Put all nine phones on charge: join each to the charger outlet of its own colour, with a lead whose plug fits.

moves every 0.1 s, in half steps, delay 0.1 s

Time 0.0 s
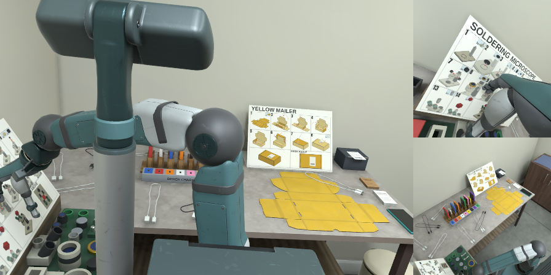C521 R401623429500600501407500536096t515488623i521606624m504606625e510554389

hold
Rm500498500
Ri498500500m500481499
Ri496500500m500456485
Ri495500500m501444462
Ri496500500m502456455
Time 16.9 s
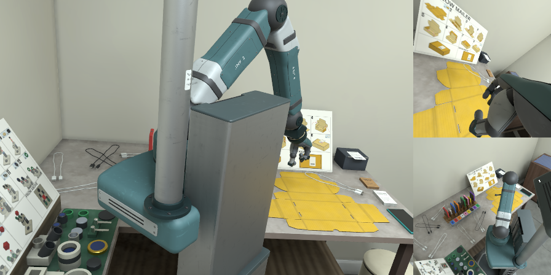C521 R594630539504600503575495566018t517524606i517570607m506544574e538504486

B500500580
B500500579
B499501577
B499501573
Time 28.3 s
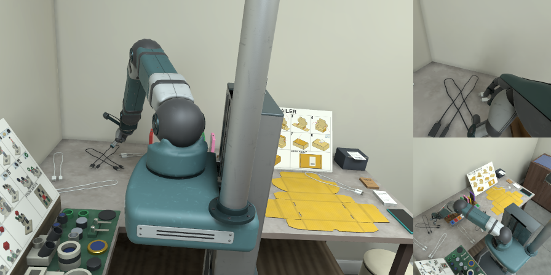C521 R417654600456590503516504599028t516517608i516576608m506544574e461543514

R440466468503470482500t501505499i501495500
R440468466503468482500i500496500
R440466466503468482500i500496500
R442466465504468484500t500501500
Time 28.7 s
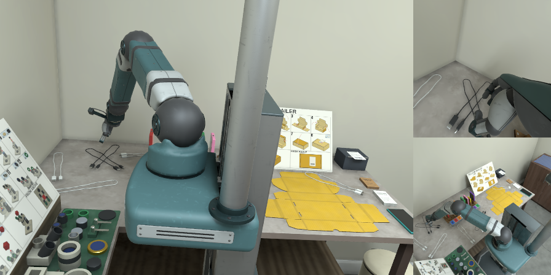C521 R405647593469595497492501600018t517523606i517569608m506544574e456537510

R443466463506470484500t500503500
R444468460504468484500t499500500
R444468460504468484500t500505499i501494498m500500499
R444468460506468486500t500502500i500499500m501500500
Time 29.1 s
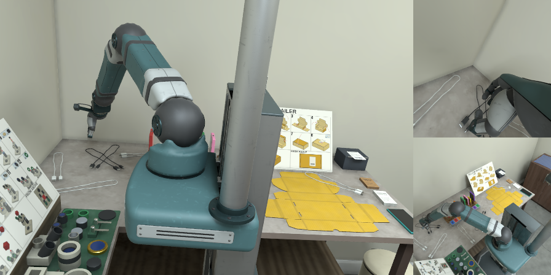C521 R393639585483598494468500595016t517524606i517567608m506543574e451532505

R446468460506468486500t501506499i501495498m500500499
R448470457504468484500t501500501i500503501m500500501
R447470455504468486500
R449468455506468486500
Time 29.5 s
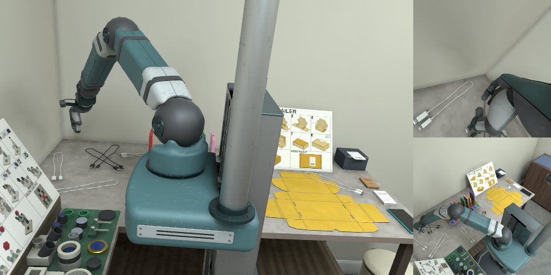C521 R382633576496600496446501584011t517528606i518565607m506543574e447528500

R451468454506468486500t500499500
R453468453506468486500
R453468453507468488500
R457472454505472488500
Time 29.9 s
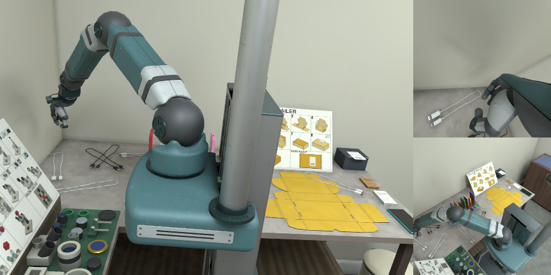C521 R372626566507600501428504569013t518527607i518567608m506543574e443525494

R473482471502482493500
hold
hold
hold
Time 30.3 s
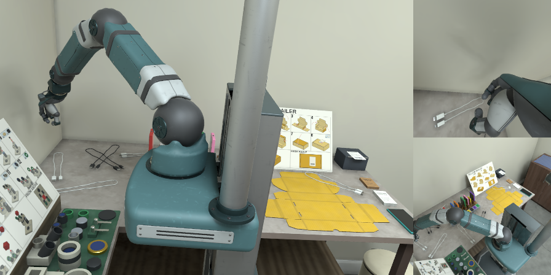C521 R368622562511599504421506561013t518527607i518567608m506543574e440523491

R499500498500500500500
R500500500
B497500499
B488500497
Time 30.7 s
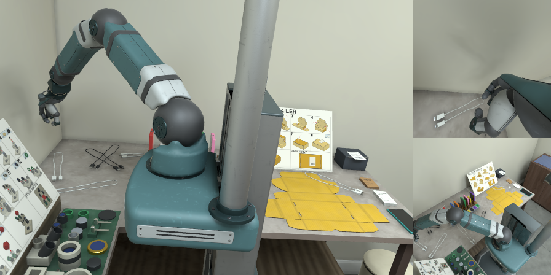C521 R368623562511599504421506561013t518527607i518567608m506543574e440523491

B475500494
B463500492
B453500489
B445501487
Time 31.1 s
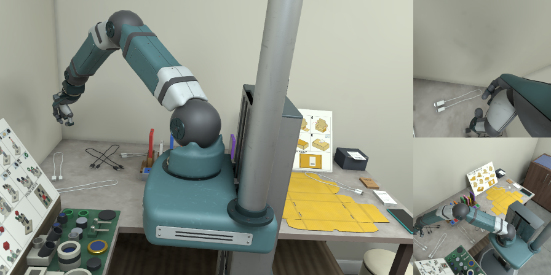C521 R383623564511599504422507562013t518527607i518567608m506543574e451523492

B440501485
B437501486
B438501487
B442501487
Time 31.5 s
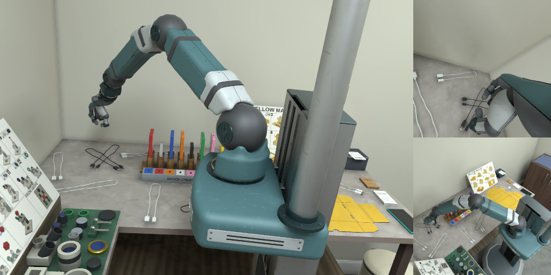C521 R415623569511599503425506566013t518527607i518567608m506543574e479523494

B448500489
B456500490
B467500491
B479500494
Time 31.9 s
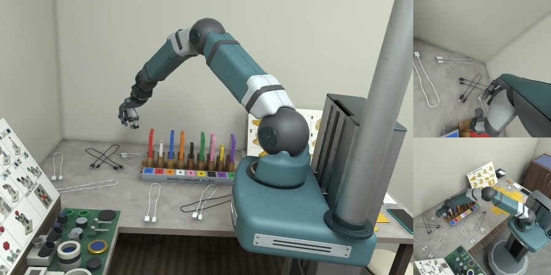C521 R441622572511599503427506568013t518527607i518567608m506543574e504523494

B492500497
B506500493
B520500483
B533499470
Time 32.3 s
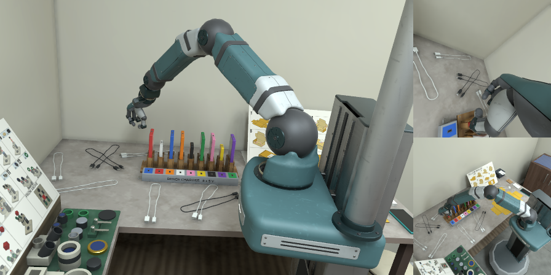C521 R446622574511599503428506569013t518527607i518567608m506543574e510523495

R499502502 B544498459
B552498451
R499502502 B558497447
B561497443
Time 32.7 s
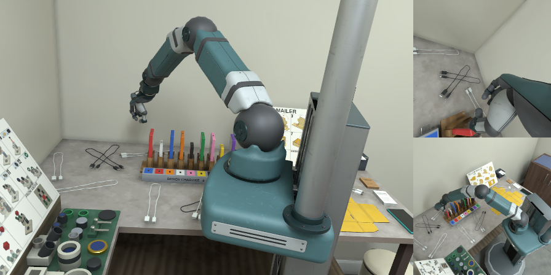C521 R445622593512599501438506578013t518527607i518567608m506543574e499523504

R501502502 B561497444
B558497448
B551498453
B542498462
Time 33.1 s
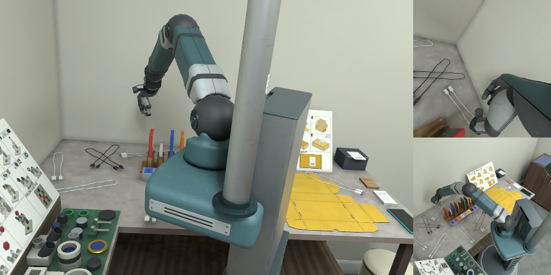C521 R447623617512599499452507588013t518527607i518567608m506543574e486523521

B531499472
R501498498 B518499484
R499498496
hold
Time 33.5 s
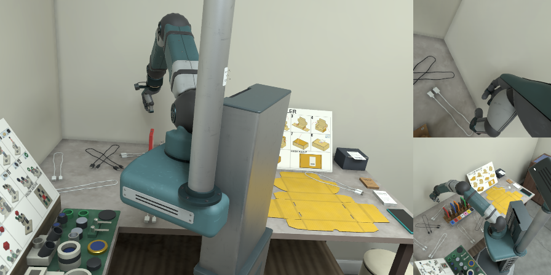C521 R449623627512599498459507591013t518527607i518567608m506543574e480523530

hold
hold
hold
hold
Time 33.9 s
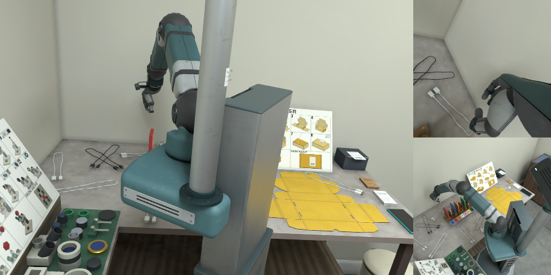C521 R449623627512599498458506591013t518527607i518567608m506543574e480523530

hold
hold
hold
R483538507501504504500
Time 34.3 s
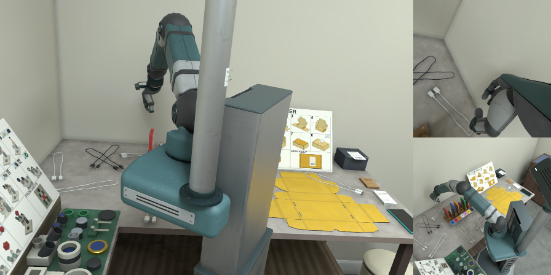C521 R449623627512599498458506591013t518527607i518567608m506543574e480523530

R469578513503508510500
R461594518505508511500
R461592518505508511500
R463590515503508512500
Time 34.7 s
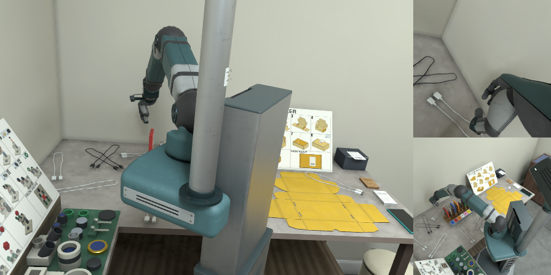C521 R443639630505600500463502593013t518527607i518567608m506543574e477533534

R460590514503508512500
R460588514505506511500
R464584513505506511500
R469570509503506510500
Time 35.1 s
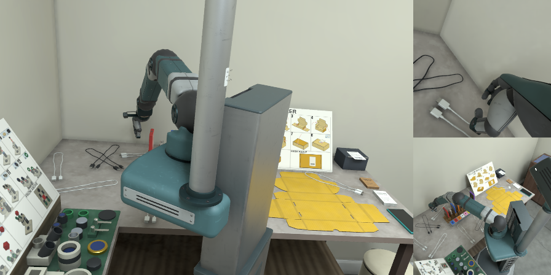C521 R434658633498600502468497595013t518527607i518567608m506543574e473552539

R477552507502504508500
R487528504
hold
hold
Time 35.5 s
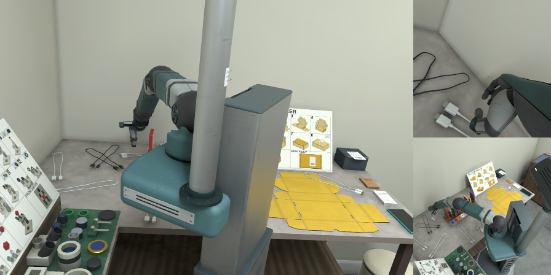C521 R430668635494600503471495595013t518527607i518567608m506543574e471565539

hold
Rt499494500i499506500
Rt497485506i497516508
Rt498482513i498521516
Rt498483515
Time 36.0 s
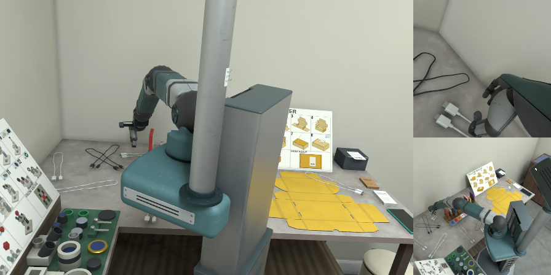C521 R430667634493600504471495595027t516518610i516577613m506543574e471565539

hold
Rt500495505
R497500497499502502500
R485502477495510510500
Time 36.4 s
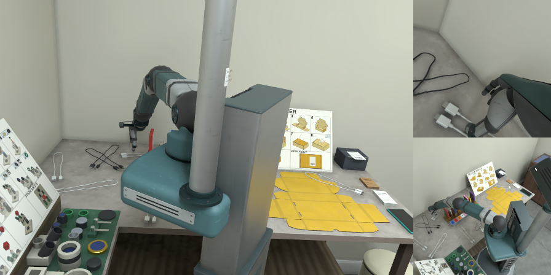C521 R430667634493600503471495596047t515504623i515589624m506543574e471565539

R472504454488518516500
R467506443485522519500
R467506443483524520500
R468506443483524520500
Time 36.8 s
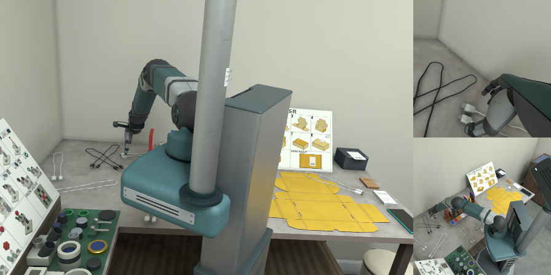C521 R423669624481598496485501599047t515504623i515589624m506543574e468560538

R470506442485524519500
R473506445486522517500
R479506458487518512500
R487514477492510507500
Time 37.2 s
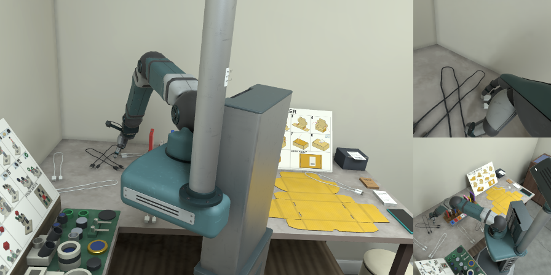C521 R417670612467594491501511599047t515504623i515589624m506543574e464554535

R495520491
R499518498
R501512502
R510506505500502500500
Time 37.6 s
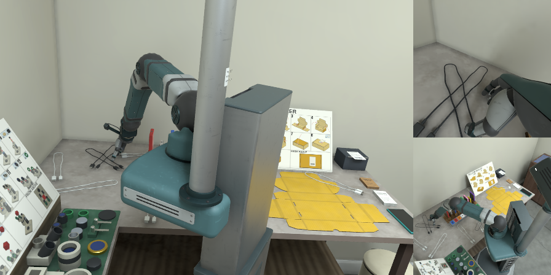C521 R416673610465593489504513599047t515504623i515589624m506543574e463555535

R517500508
R512498511500502500500
R502500514
R502500514
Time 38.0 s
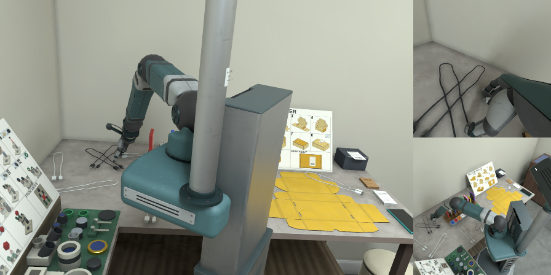C521 R418673612465593490506513599047t515504623i516589624m506543574e464556536

R506500513500502500500
R506500519
R502500527500502500500
R496500530
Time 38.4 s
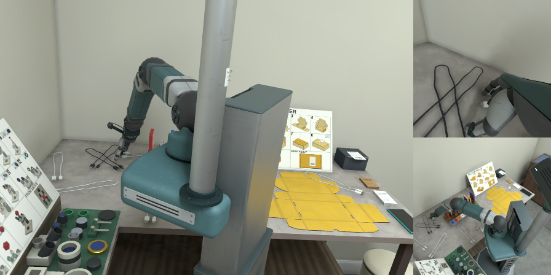C521 R419673616465593490507513599047t515504623i516589624m506543574e465559536

R496498528
R498496515
R500490500
R500478492
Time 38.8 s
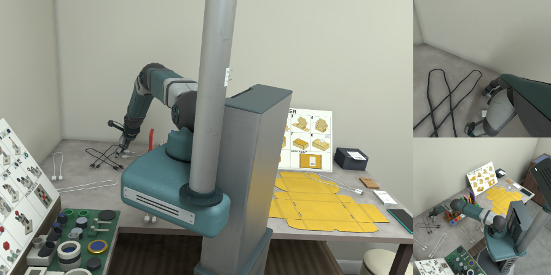C521 R418673621465593490507513599047t515504623i516589624m506543574e465563537

R502470491502498499500t500502498i500497495
R514474498506488492500t501508492i501488484
R528480504513478486500t500511484
R535484504515474481500t501510485i501490488
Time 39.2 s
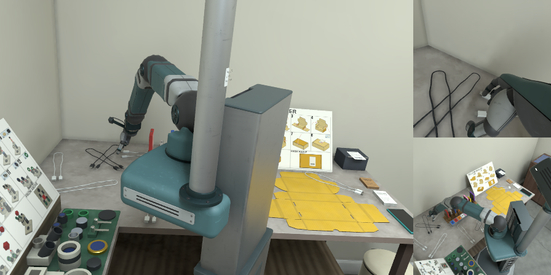C521 R420668620469595492501509600037t516509619i516580615m506543574e466557536

R536486502515472481500t500509490i500491496
R536486502515474481500t501509496i501493499
R537486504515474479500t500505499i500495500
R534484502515474479500i500496500
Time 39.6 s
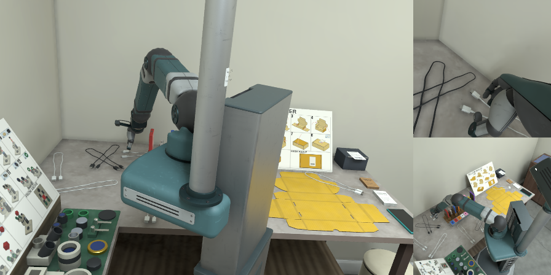C521 R429665621484599498482499598020t517521606i517570607m506543574e469551537

R532486501513476481500t500501500
R521492500507486488500i500498500
R508498500t501504500
Rt500502499i500498499
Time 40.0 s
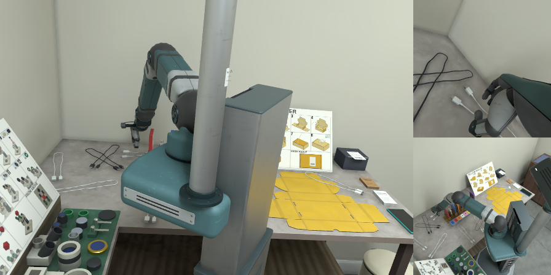C521 R435662621495600504468495594017t517523606i517567608m506543574e471547537

R500500500500500500500t501508498i502491497m500500498
R496504499t500502499i500497499m500500499
R473530502502494499500t500501501i499502501m500500501
R452554501501488498500i499505502m500500501
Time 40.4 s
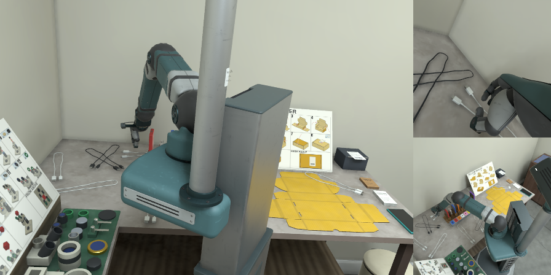C521 R434663621495600504467494594009t517528605i518562606m506543573e471547537

R450556500501488498500
R460546499501492498500
R479536498
R491528498500498500500
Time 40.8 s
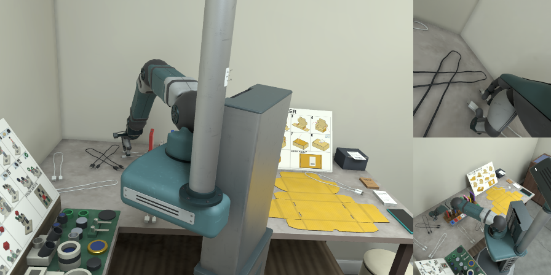C521 R425675621497600504460495591012t517527607i517567608m506543574e467560537

R496522499
R498518501
hold
hold
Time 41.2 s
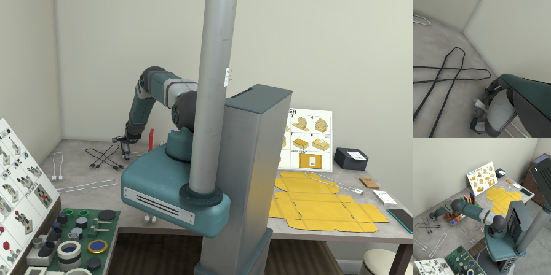C521 R424679621498600504460495591013t517527607i517567608m506543574e466566537

Rt500505500i500495500
hold
hold
Ri501495500
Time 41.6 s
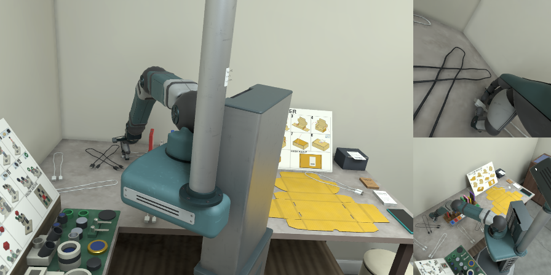C521 R424679621497600504460495591007t517531607i518563608m506543574e466566537

Ri501495500
Rt501501500i501495500
Rt500503500i500495500
Rt501500500i500499500
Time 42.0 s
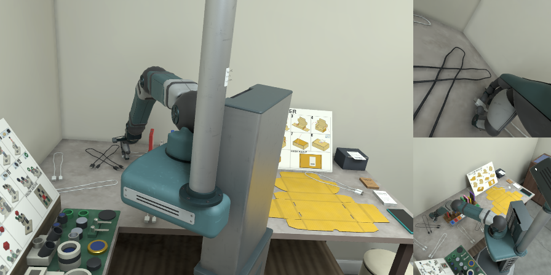C521 R424679621497600504460495591003t517533607i519558608m506543574e466566537

Rt501505497i501494497m500500499
Rt501511493i502489492m500500497
Rt502516491i503485490
Rm500500497
Rt502517491i504484490m500500497
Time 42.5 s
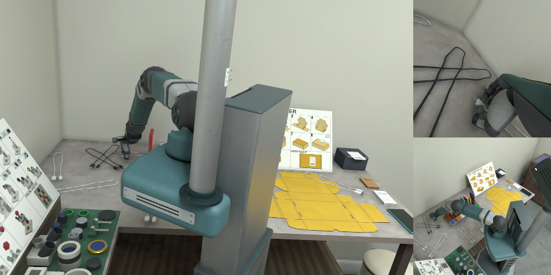C521 R424679621497600504460495591002t518533606i518557608m506543572e466566537

Rm500500497
Rm500500497
hold
Rt501517490m500500497
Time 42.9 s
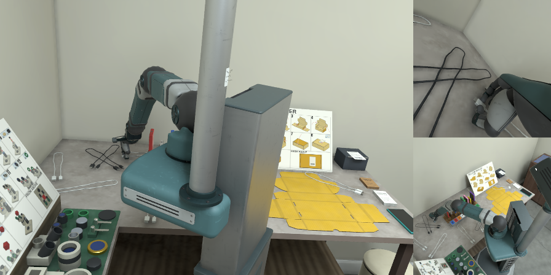C521 R424679621497600504460495591001t518533607i518557608m506543568e466566537

R499502498
Rm500500497
hold
R500502500
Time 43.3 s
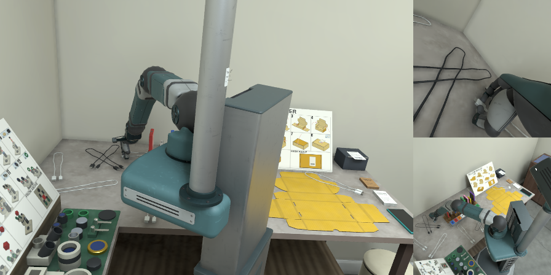C521 R424679621497600504460495591001t518534607i518557608m506543565e466566537

Rm500501499
hold
Rt502524484i505478483m500502499
Rt503526482i506476481
R500496500t503527481i506475480
R500488500
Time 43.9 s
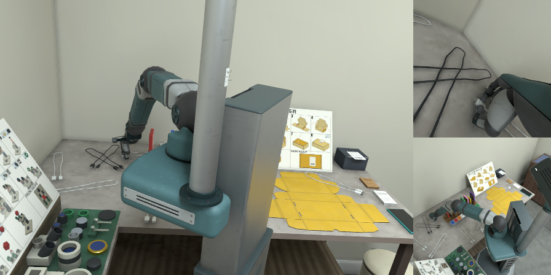C521 R424679621497600504460495591002t518534607i519557608m506545563e466566537

R500472500
R500454500
R500432500
R498412501499498498500
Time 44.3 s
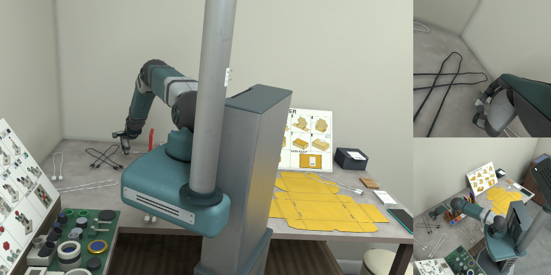C521 R424672621497600505460495591002t517534607i519557609m506545563e466560537

R499398498
R499396496497496497500
R498396494497496497500
R498396492499496496500
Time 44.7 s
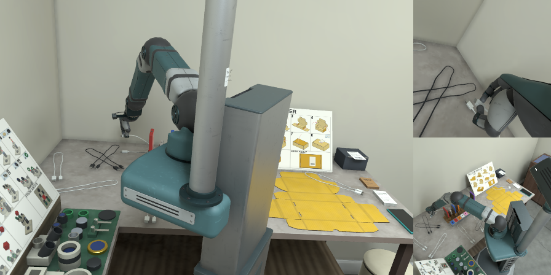C521 R424650621499600504458496590002t517534607i519557609m506545563e467543534

R499396490499496496500
R499396488497496497500
R499396488496494495500
R499396488498494494500
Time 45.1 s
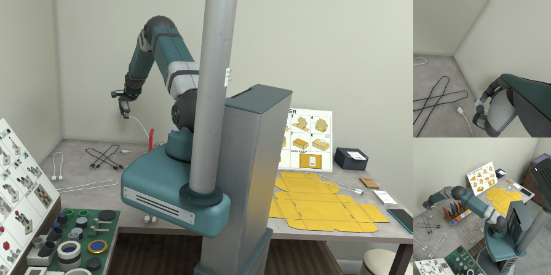C521 R423627618501600503455498589002t517534607i519557609m506545563e469526528

R499396488499496496500
R499398488499496496500
R499398488499494496500
R497396488499494496500
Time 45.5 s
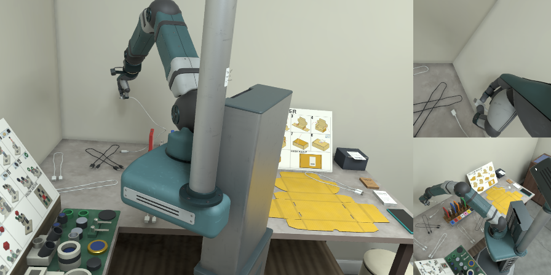C521 R423604616504600503451500587002t517534607i519557609m506545563e472514520

R496396487497496497500
R499398488497496497500
R499398488499494496500
R499396488499494496500
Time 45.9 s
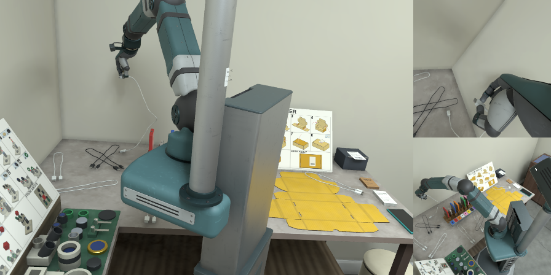C521 R423581613507600502448502585002t517534607i519557609m506545563e475505513

R499396484499494496500
R499400475499494496500
R498410459497494497500
R501424439497492497500
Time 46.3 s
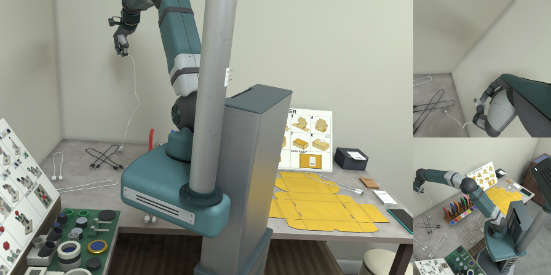C521 R423559608510600502444504583002t517534607i519557609m506545563e477500507

R503444420499492498500
R506464407499492498500
R510482399499492498500
R511494397498492499500
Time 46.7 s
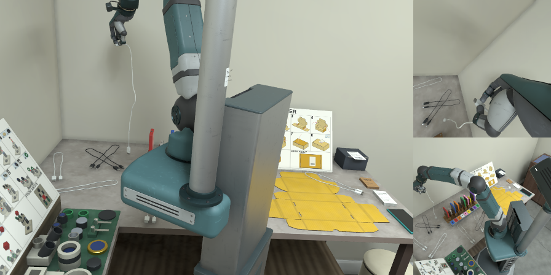C521 R424548590511599502439505579002t517534607i519557609m506545563e482491494

R515500395498492499500
R518502397500492500500
R520500398500492500500
R524500397498492499500
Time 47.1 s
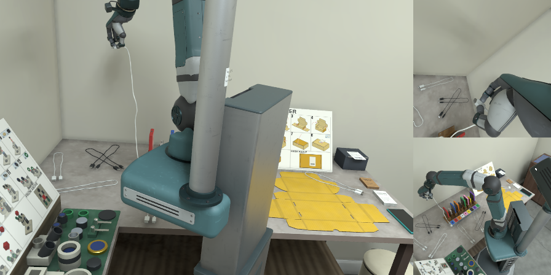C521 R428548567510599503434504575002t517534607i519557609m506545563e491483475

R527486423
R533458470498504499500
R536438502498508501500
R539432513500510500500
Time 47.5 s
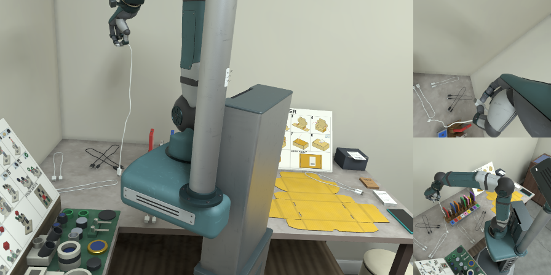C521 R434542555511599503434505575002t517534607i519557609m506545563e499481462

R532446509500508500500
R516474504
hold
hold
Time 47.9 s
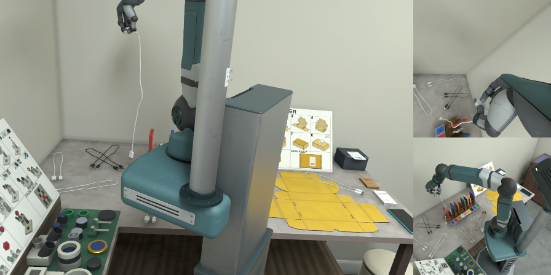C521 R439533556510599502437505577002t517534607i519557609m506545563e501481459

R502500501499500498500
hold
R500500500
hold
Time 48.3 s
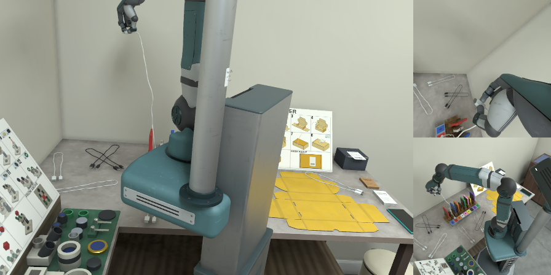C521 R440533556511599502437506577002t517534607i519557609m506545563e501481459

hold
R500500500500500500500
B499500502
Ri506474478 B495500512
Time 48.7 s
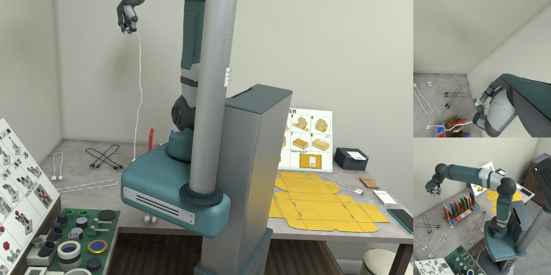C521 R439533556511599502437506577002t517534607i519557609m506545563e501481460

B489500526
B482499538
R503498497 B476499547
R501498498 B472499553
